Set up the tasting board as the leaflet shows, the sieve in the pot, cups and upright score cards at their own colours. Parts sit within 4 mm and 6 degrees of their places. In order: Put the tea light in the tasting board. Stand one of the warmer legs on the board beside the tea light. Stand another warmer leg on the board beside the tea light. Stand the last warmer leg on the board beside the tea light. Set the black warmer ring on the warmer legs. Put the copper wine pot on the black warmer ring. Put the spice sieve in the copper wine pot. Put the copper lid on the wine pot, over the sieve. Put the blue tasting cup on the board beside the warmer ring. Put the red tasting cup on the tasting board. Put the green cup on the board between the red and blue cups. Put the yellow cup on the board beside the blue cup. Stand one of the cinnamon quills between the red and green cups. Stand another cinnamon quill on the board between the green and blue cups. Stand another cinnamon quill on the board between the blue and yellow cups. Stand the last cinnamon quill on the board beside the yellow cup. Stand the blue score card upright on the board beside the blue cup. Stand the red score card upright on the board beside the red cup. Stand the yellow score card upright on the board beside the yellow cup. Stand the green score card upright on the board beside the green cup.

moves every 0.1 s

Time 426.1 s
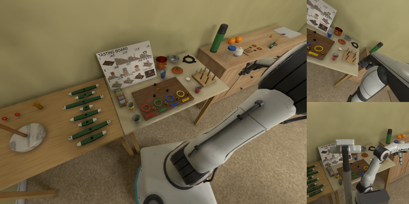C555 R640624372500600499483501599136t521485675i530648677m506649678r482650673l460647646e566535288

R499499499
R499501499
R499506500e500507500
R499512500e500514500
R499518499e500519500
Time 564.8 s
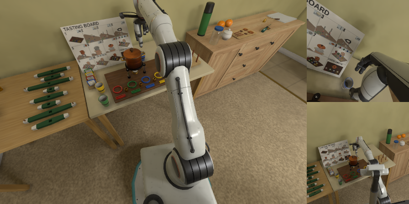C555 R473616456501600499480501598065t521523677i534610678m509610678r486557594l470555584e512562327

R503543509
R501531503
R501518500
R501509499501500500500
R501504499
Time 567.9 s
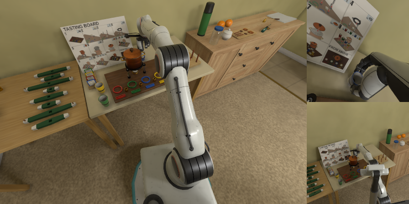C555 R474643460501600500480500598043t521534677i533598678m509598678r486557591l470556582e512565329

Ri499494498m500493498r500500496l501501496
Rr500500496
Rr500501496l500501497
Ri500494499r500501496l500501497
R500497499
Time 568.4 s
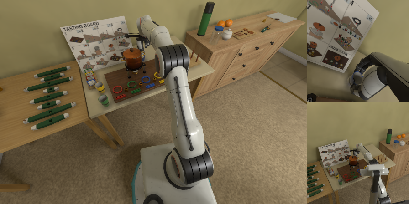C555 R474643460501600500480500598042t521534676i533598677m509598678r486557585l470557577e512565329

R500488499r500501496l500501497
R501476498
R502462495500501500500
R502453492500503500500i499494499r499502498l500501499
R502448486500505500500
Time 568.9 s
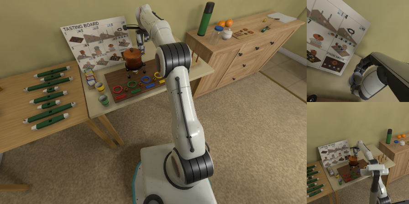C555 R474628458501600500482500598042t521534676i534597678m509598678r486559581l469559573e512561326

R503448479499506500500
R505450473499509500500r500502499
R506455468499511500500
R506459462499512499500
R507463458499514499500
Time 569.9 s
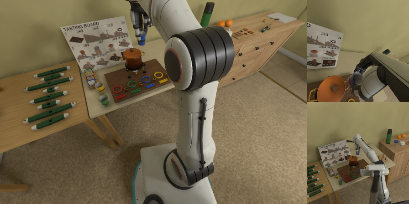C555 R480587419500600501529499596042t521534676i534597678m509598678r486561579l469560572e517536291

R508504449498517499500
R507523457497515499500
R506538467497511499500
R505550476498508499500
R503553483498505499500
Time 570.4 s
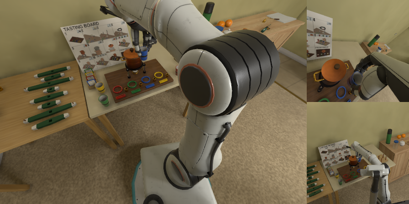C555 R483601398500600501552499585042t521534676i534597678m509598678r486561579l469560572e522532277

R502553489498503499500
R502552494499502499500
R502547496
R501539497
R501528498
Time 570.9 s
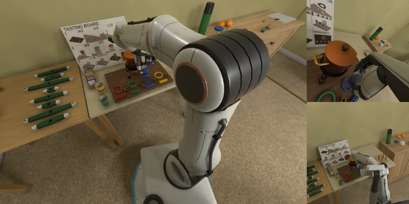C555 R483626395501600499555500584042t521534676i534597678m509598678r486561579l469560572e520533280

R501517499
R501507499
R501503499
hold
hold
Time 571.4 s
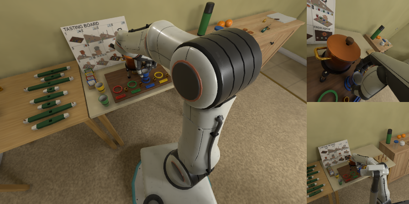C555 R483633395501600499554500584042t521534676i534597678m509598678r486561579l469560572e519533281

hold
R502503499501501502500
R503507498501501503500
R503508498
R502506499
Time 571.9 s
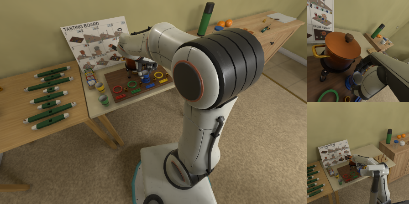C555 R484636394498600500555501583042t521534676i534597678m509598678r486561579l469560572e519533281

R501504500
hold
R501500499
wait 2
Rt500506499i499497499m500497499
Rt500499500i500499500m500499500
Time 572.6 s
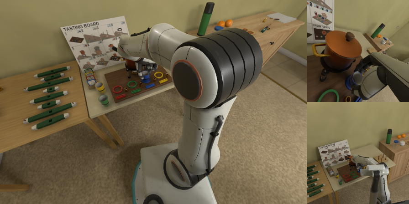C555 R484637394498600500555501583043t521534677i534597678m509598678r486561579l469560572e519533281

Ri500501500m500501500
Rt500499500i500502500m500502500
Rt500499500i500503500m500503500
Rt500498500i500503500m500503500
Rt500492500i500508500m500508500r500498505l501497503
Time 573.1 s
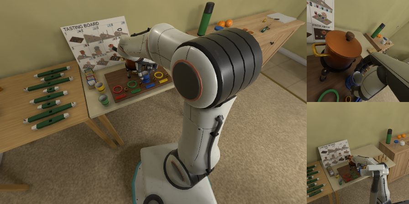C555 R484637394498600500555501583049t521531677i534601678m509601678r486561579l469560572e519533281

Rt500494500l500498504
Rr500497509l501497508
Rr500499506l501499505
Rr500500505
Rr500500503l500500502
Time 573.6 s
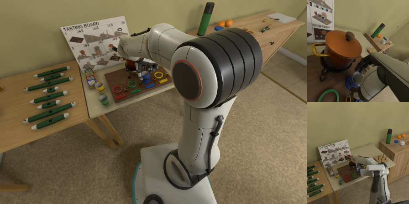C555 R484637394498600500555501583061t521525677i534608678m509608678r486558589l469556580e519533281

R501494500r500500503l501499503
R501484500r500500503l500500502
R508474502t500498500i500502500m500502500r500499502l501500502
R520469506
R533475511
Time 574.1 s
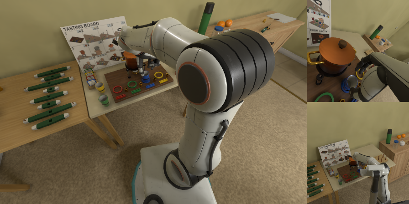C555 R488628396498600500555501583064t521524677i534609678m509609678r486557593l470556584e522532278

R544489515l500500501
R550500517500501499500
R550504518
R551504518
R550504517501500499500
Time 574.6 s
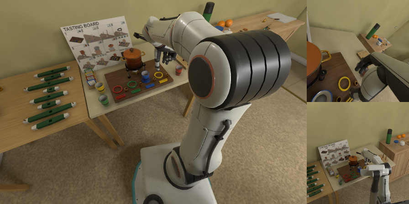C555 R513626405498600499556502583065t521523677i534609678m509610678r486557594l470556585e526532279

R550504517501500498500
R551505518
R547506517
R540508514
R528510510
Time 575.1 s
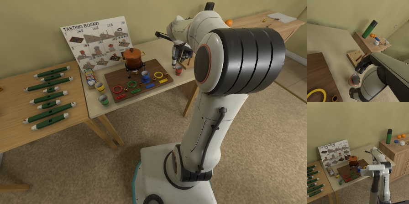C555 R539630415499600499555502583065t521523677i534609678m509610678r486557594l470556585e529534286

R514511504
R505510501
R501506500
hold
R499500499
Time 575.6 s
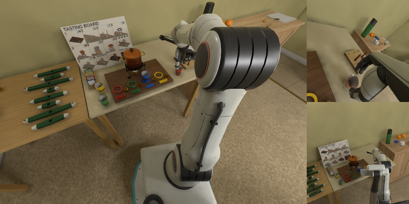C555 R543634416500600499556501583065t521523677i534610678m509610678r486557594l470556585e530534289

hold
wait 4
R500499499
hold
hold
R499508499500499499500
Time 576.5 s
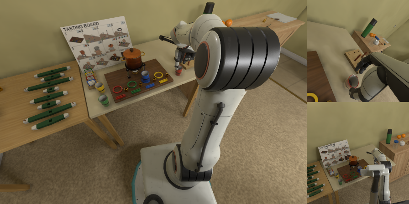C555 R543635416500600500555500583065t521523677i534610678m509610678r486557594l470556585e530534289

R499517499
R500519499
R501514498
R500507499
R500503499
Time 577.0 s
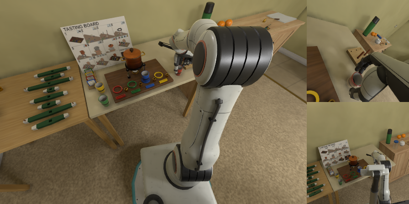C555 R542642416501600499555500584065t521523677i534610678m509610678r486557594l470556585e530535291

hold
R501500499
hold
Rt500505500i500495500m500495500
hold
Rt500505500i500495500m500495500
Rt500504500i500495500m500495500
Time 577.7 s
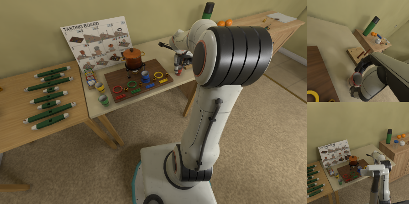C555 R542643416501600499555500584056t521528677i534604678m509605678r486557594l470556585e530535291

Rt500504500m500495500
Rt500504500i500495500m500495500
Rt500504500i500496500m500495500
Rt500505500i500496500m500495500
Rt500501500i499500500m500499500
Rt500506499i499498500m500498499r500500499l500500499
Rt501511498i499496499m499496498r500500496l501500496
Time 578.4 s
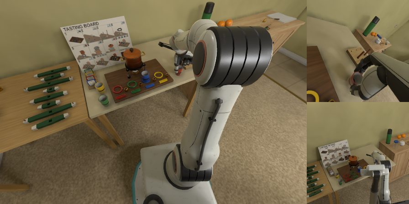C555 R542643416501600499555500584045t521532677i533598678m509598678r486557593l470556585e530535291

Rt501513497i500494499m499494498
Rr500500496l501501496
Rt500513497i499493498m500493498r500500496l501501496
Rr500500496
R500499499i499493499r500501496l500501497
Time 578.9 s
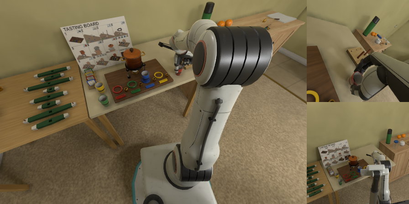C555 R542643416501600499555500584043t521533676i533597678m509598678r486557586l470557578e530535291

Rt501513498r500501496l500501497
R500494499
R500484499r499501497l500501497
R496472498
R490460495500501500500r499502498l500501498
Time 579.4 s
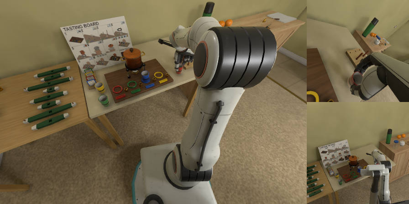C555 R542639416501600499555500584043t521533677i534597678m509598678r486558582l470558574e529534289

R481458491500502500500
R470463486500502500500
R461473482499503500500r500502499
R455482480499503500500
R453489480499503500500
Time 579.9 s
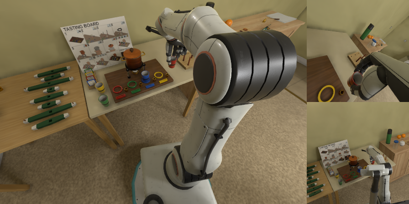C555 R525620408501600501559499581043t521533677i534597678m509598678r486561580l469559573e527532279

R452492479499503500500
R452493479499503501500
R452492479499503501500
R452491479499503501500
R452492479498503501500
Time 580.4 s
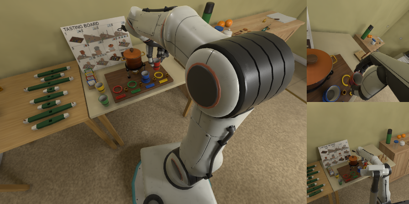C555 R501615398502600501564498577043t521533677i534597678m509598678r486561580l469559572e523532276

R452493479498503501500
R452493479499503501500
R452492479499504501500
R453492479499504501500
R452493480499503500500
